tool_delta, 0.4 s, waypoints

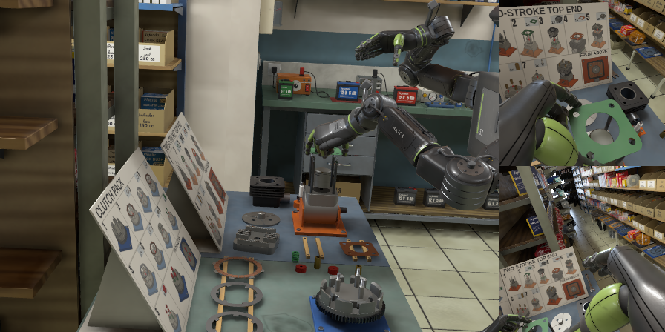R 373 152 1765, -54 58 -61, -82 -19 55, 96, tips 15 -12 123, 21 106 124, 4 106 125, -13 107 122, -28 104 102. L 222 390 1559, 3 79 61, 100 -2 -3, 57, tips 16 3 125, 15 -93 126, 6 -45 63, -10 -43 55, -22 -42 51. Base. Camera 611, 1 27 96, 100 -5 0

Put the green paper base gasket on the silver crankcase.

R500500500 L499498513499502500485t500489501i500511501m500500500r500500500l501501501 B500500500
